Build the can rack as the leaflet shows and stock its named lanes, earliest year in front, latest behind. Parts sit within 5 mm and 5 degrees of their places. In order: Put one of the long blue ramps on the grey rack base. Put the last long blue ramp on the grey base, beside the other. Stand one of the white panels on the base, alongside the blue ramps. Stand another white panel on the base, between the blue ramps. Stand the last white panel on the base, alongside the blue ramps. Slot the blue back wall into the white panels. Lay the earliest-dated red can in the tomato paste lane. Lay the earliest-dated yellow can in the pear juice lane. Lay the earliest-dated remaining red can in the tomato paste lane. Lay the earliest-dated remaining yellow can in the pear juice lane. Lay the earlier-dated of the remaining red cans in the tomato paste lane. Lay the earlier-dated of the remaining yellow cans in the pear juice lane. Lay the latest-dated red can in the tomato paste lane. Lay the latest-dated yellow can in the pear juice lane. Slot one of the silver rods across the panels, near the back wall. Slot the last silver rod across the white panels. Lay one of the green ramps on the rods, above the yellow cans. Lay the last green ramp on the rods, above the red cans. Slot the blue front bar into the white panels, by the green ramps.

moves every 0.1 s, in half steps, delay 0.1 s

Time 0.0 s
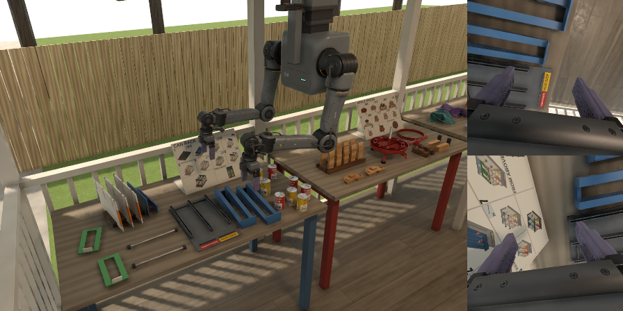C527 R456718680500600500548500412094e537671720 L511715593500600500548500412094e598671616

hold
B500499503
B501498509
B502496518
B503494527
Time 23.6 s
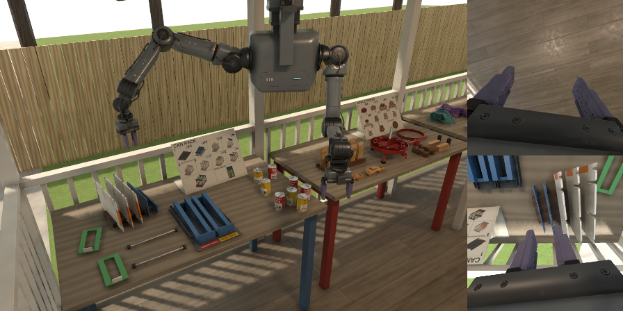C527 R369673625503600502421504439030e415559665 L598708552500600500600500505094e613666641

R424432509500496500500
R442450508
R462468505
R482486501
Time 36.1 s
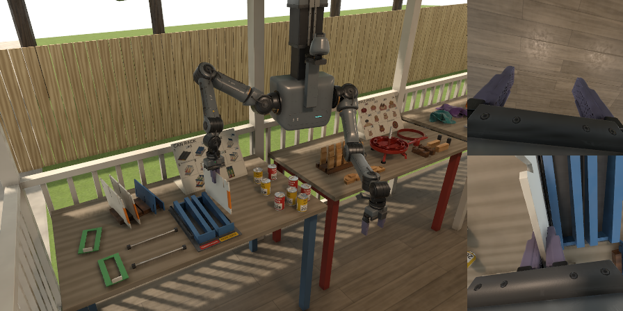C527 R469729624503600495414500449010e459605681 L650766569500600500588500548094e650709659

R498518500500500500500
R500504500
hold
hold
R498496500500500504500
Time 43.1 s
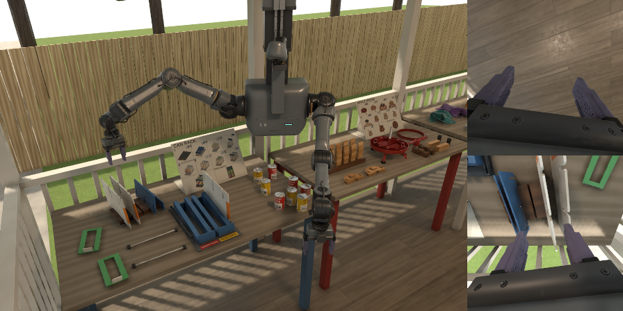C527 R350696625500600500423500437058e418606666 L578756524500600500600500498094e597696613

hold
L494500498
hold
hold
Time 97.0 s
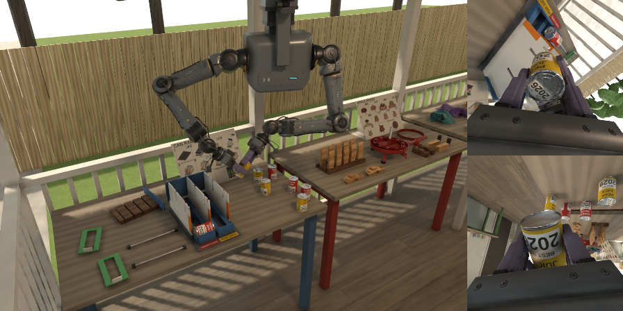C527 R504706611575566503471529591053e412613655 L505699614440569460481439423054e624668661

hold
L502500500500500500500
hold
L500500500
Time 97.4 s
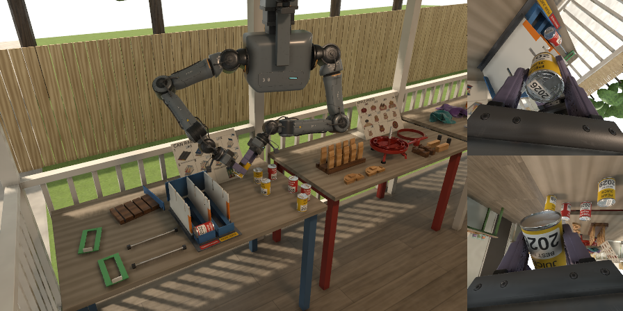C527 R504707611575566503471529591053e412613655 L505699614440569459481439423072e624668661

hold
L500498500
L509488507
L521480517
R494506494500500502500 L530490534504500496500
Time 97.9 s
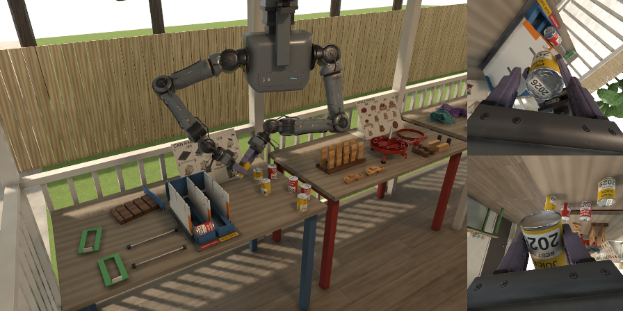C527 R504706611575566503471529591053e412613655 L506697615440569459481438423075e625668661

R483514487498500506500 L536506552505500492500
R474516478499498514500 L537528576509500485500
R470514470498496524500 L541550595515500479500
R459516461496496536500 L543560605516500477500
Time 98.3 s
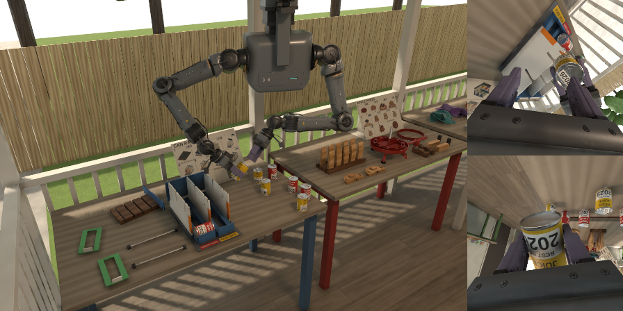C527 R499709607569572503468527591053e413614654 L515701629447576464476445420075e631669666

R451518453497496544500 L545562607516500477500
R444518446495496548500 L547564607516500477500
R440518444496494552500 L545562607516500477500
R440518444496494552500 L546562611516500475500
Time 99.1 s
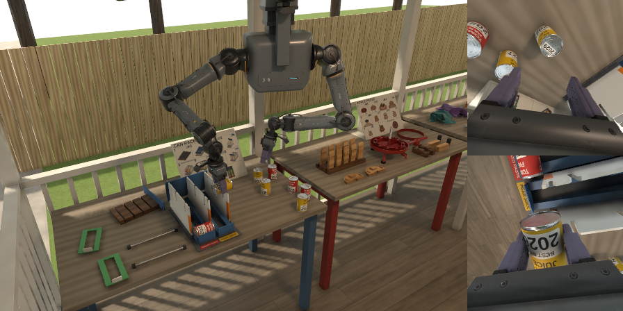C527 R477717586509600501451504587053e423622637 L535728677478596485462477410075e637669671

R485516489499498512500 L546558609516502477500
R494510494 L543550599515500479500
R500502496500500502500 L536544584513500481500
L524538556509500487500
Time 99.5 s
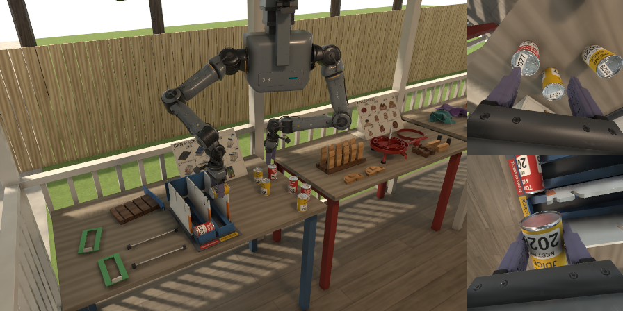C527 R474720584500600500450500586053e426624633 L545740699495600497459495409075e636671681

L514530531506500494500
L505516512
hold
hold
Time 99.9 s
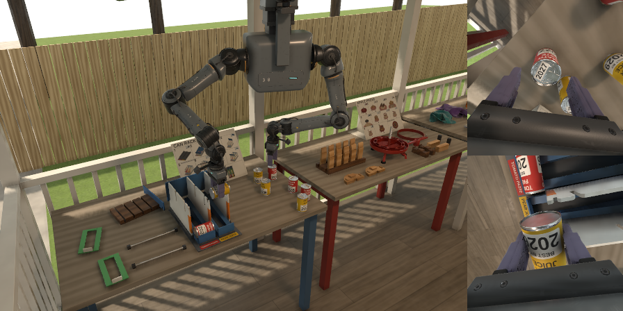C527 R474720584500600500450500586053e427624633 L548745706499600500459500409075e635672686

hold
R498516500 L500510500
R498536498 L498522498
R500562500 L496528498
R500580498 L496528500
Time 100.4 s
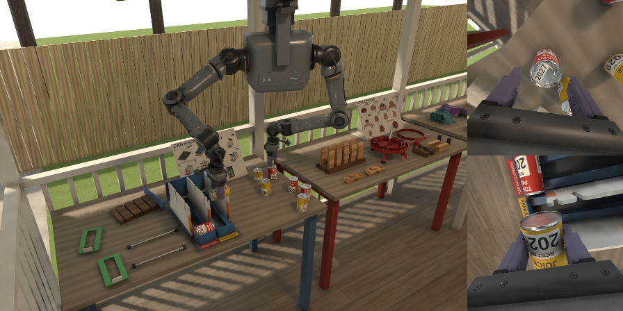C527 R473724584500600500450500586053e428626633 L548748706499600500459500409075e634672687

R500592500 L500528502
R502594500 L500528500
R502592502 L498526498
R500584500 L498520500
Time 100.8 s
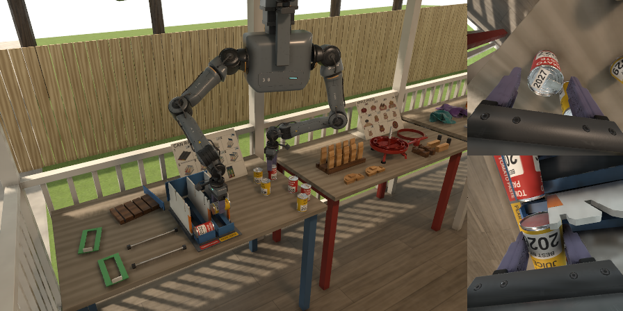C527 R474743584500600501450500586053e434634632 L547754706499600500459500409075e632672688

R498562500 L500512500
R500540500
R500524498
R500516500500500500510 L500500500500500500468
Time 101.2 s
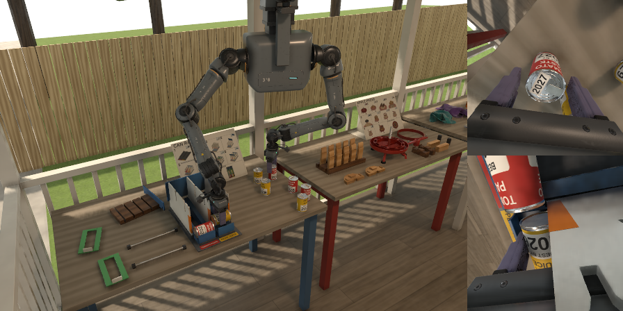C527 R474758584500600500450500586053e441641632 L547757706499600500459500409075e631672688

R500508500500500500509
hold
hold
hold
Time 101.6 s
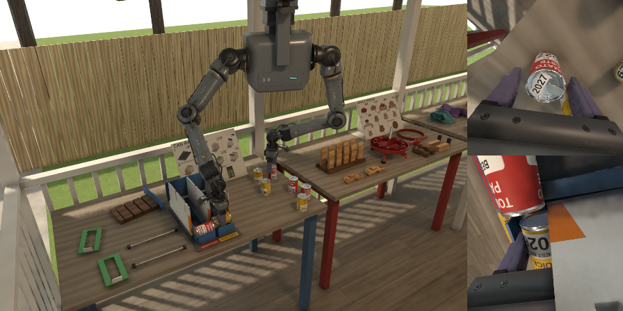C527 R474760584500600500450500586055e442642631 L547757706499600500459500409073e631672688

hold
hold
hold
R500498500 L500496500
R500488500 L500482498
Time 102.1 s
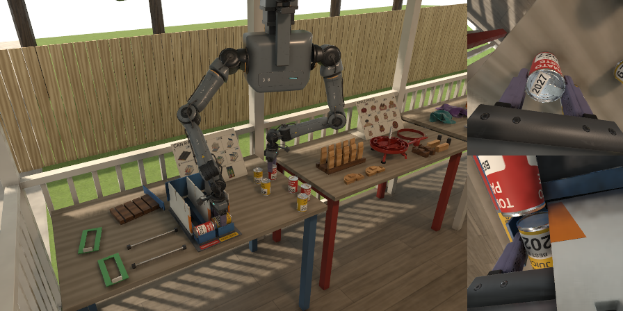C527 R474760584500600500450500586062e442642631 L547757706499600500459500409054e631672688

R500472500e484482497 L498460494498500502500
R500454498 L493434486
R500438500 L488412477496500504500
R500424500 L482398465495500508500
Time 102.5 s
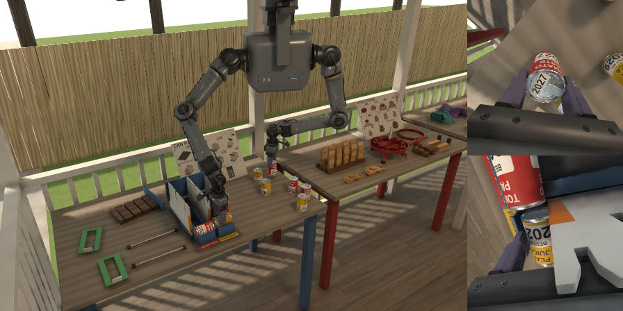C527 R474752583500600500450500586062e439639631 L546746704498600499459498409054e634672686

R500414500500500498512 L479398451493500511500
R500410502 L469412430491500513500
R502414506502500496500 L460428415487500517500
R509422509503502490500 L453446401485500521500
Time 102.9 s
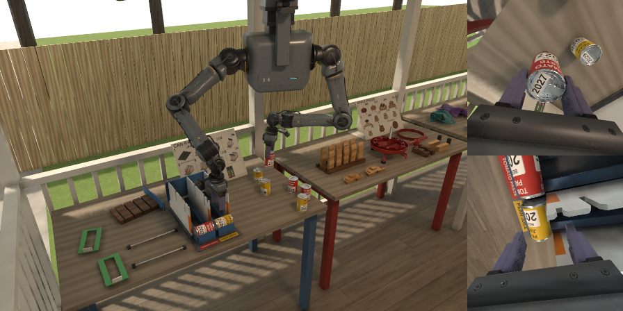C527 R474733584501600499450501586072e430630633 L540725691489599493460489409054e636671680

R511432519503502482500 L451460393485500521500
R518440533504502472500 L448464391484500523500
R525448544505504462500 L448464391484498523500
R531448548505504456500 L450466387484500523500
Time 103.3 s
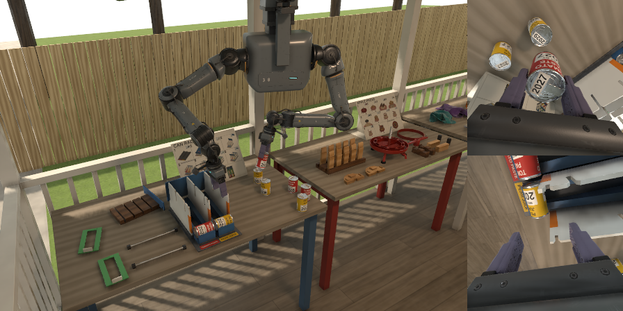C527 R477719590518598501452507587074e422622638 L529716667472594482463472411054e635670674

R532444552505504454500 L448466391484500523500
R532442552505504452500 L448464391484500523500e481504493
R531442548503504452500 L450464389484500523500e476504498
R529448546503504456500 L450466391484498523500e475502486
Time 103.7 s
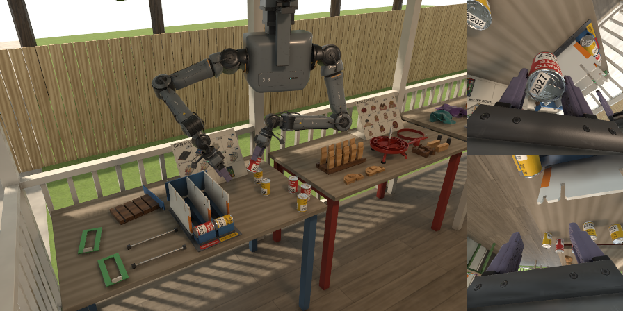C527 R484706600550587503460520589074e413611651 L518709643457585471469456416054e632670673

R527454540503504462500 L453464393484498523500e474500474
R524466532504502468500 L457468403485500521500e474498472
R524478526502502474500 L464474420489500517500
R525494516501502484500 L474480442491500513500
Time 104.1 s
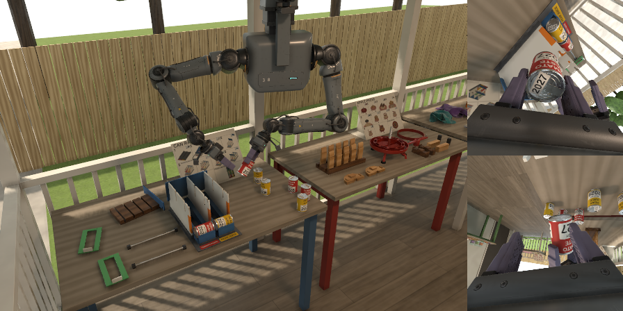C527 R490697609571570503468528591074e409602658 L508701621444574462478442421054e626671669

R523506508501500492500 L483488463495500508500
R514508503 L495494482496500504500
R504504502 L498498496
hold
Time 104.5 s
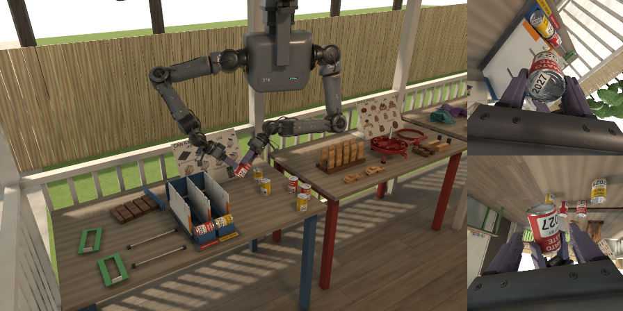C527 R494698611575566503470529591074e409603658 L505699614440569459481438424054e623670666

hold
hold
hold
R512510499
R526520500500502500500
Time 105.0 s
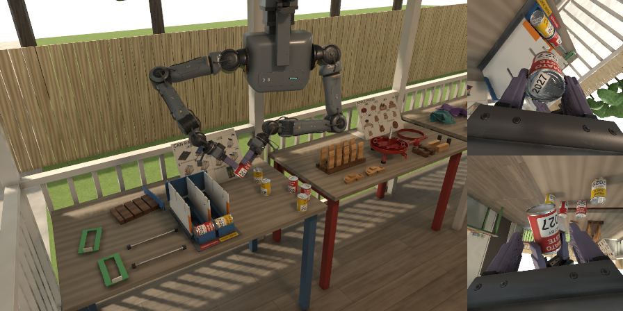C527 R494698611575566503470529591074e409603658 L505699614440569459481438424054e623670665

R536528502
R538532501
R532528502
R524522502498500500468
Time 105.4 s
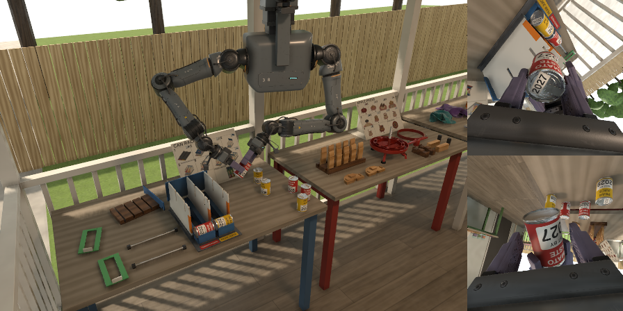C527 R502704611575566503471529591074e411610656 L505699614440569459481438424054e623670665

R512512499
R504502498500500500500
hold
R500500500
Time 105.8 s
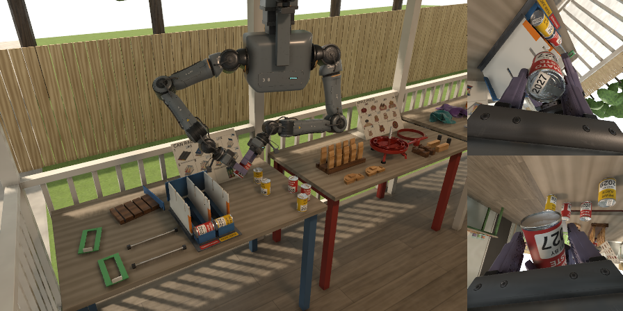C527 R504706611575566503471529591062e412614655 L505699614440569459481438424054e623670665

hold
L500500500500500500521
hold
hold
hold
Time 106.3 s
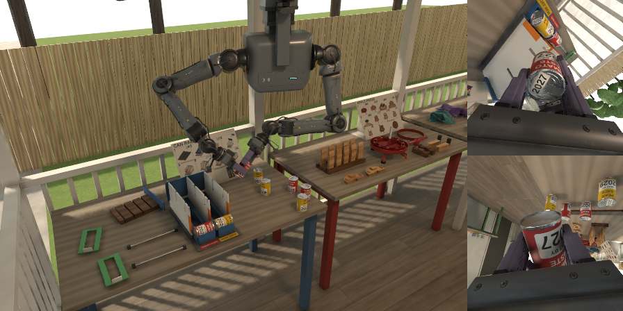C527 R504706611575566503471529591053e412614655 L505699614440569459481438424054e623670665

hold
hold
L502498500
L508490505
R498500498 L517482513
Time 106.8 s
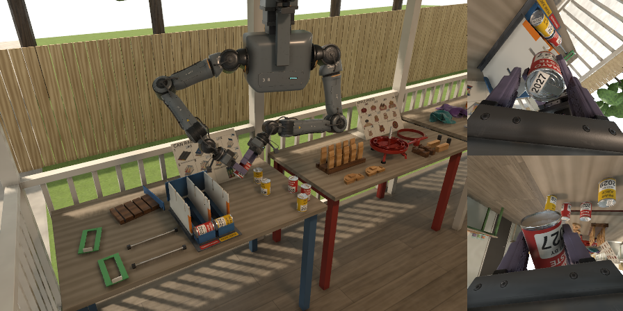C527 R504707611575566503471529591053e412614655 L505699614440569459481438424075e623670665

R489506493500500502500 L524486526502500498500
R477514486500500506500 L525498542506500494500
R456514479499498516500 L520522561509500487500
R438514470498498526500 L517544577513500481500
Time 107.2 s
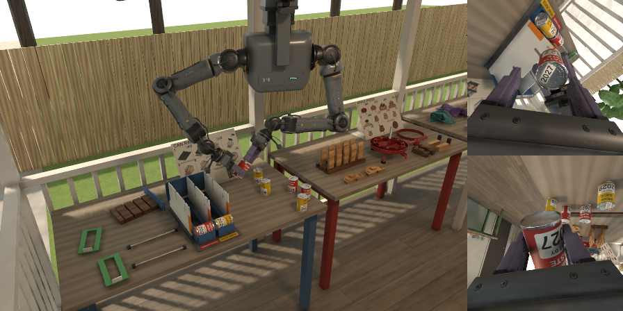C527 R501708609574568503470529591053e413614655 L510697620442571460480440422075e627670668

R417514460496496534500 L516560591516500477500
R401518453497496542500 L519564599516500477500
R386520446495496548500 L521564601516500475500
R380520442496494552500e510496469 L523566601518500475500
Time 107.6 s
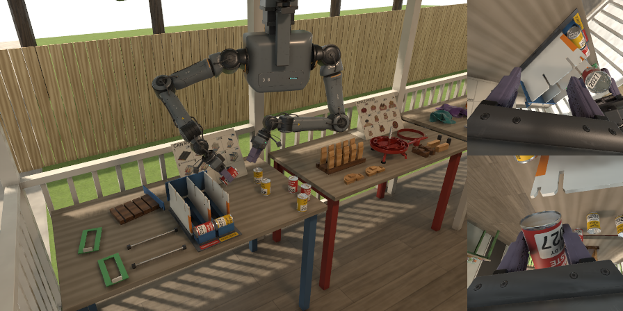C527 R484712601554584503462522590053e413612652 L514708639454583469471453416075e628671671

R380518442496494552500 L519564603518500475500
R386514444495496550500 L519564603518500475500
R403512455497496542500 L521562603518502475500
R423510465498496534500 L521562603518500475500
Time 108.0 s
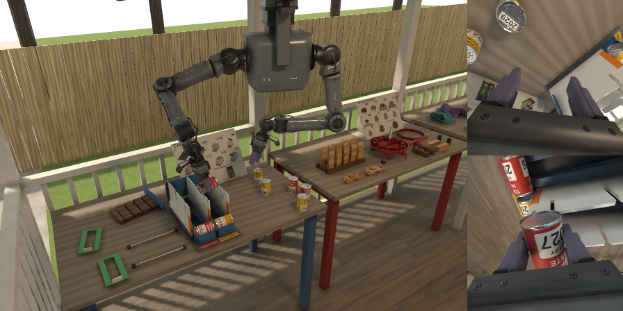C527 R458716589519598501452508588053e415613646 L519723662472594481464471411075e625672675

R448514475498498522500 L521562603516500475500
R471518486497500512500 L521558599516500477500
R488512495498500506500 L518552587515500479500
L515542571513502483500
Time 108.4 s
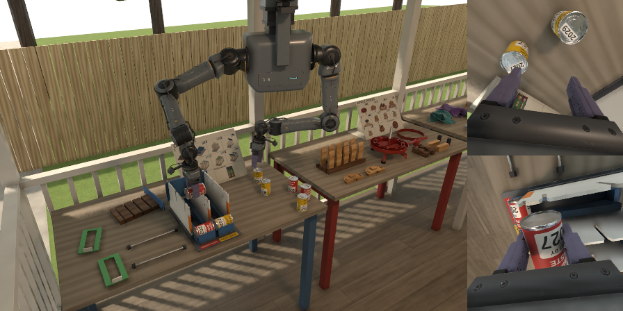C527 R446719583501600500450501587053e418615642 L524737684490599493460490409075e619674684

R498498498 L509534545509500489500
L506528524506500494500
L503516508
hold
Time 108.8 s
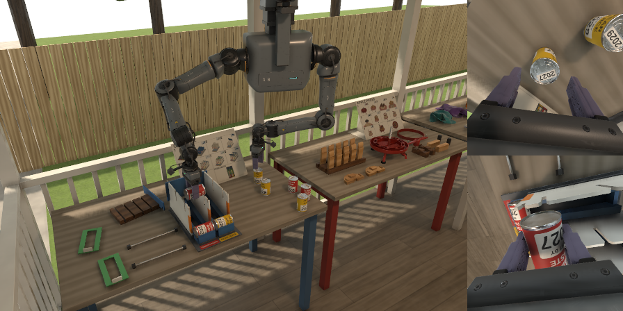C527 R445720583500600500450501587053e418615642 L526745696499600500459500409075e616674691

hold
hold
R500514498 L498510500
R500534498 L498520500
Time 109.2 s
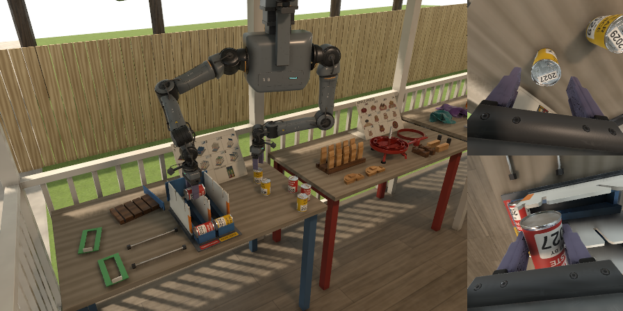C527 R445720583500600499450501587053e418615642 L526746696499600501459500409075e616674691

R502560498 L500526500
R500578498 L500528500
R500588502 L500530498
R500592502 L498528500
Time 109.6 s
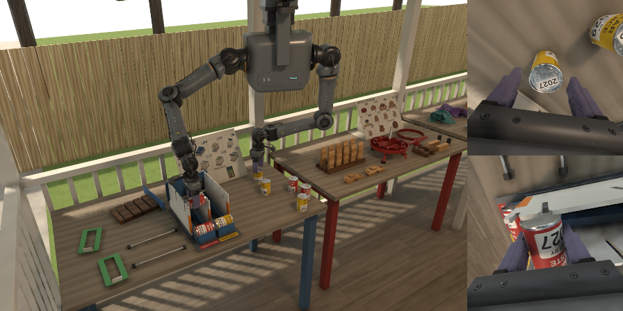C527 R445735583500600500450500587053e422622640 L526752696500600501459500409075e614674691

R500590500 L498524500
R500580500 L500520500
R500558500
R500536500 L500502500
